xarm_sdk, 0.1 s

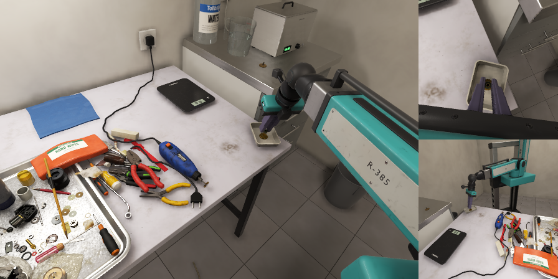R 212 -630 42, 8 -31 -95, -97 -25 0, 15. Camera 427 55 588, -2 -73 -68, -99 -6 9
arm.set_servo_cartesian([211.6, -630.3, 41.8, -179.8, -19.0, -75.6])
arm.set_gripper_position(101)

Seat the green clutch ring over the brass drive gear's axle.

arm.set_servo_cartesian([211.5, -630.3, 39.7, -179.8, -19.0, -75.6])
arm.set_gripper_position(0)
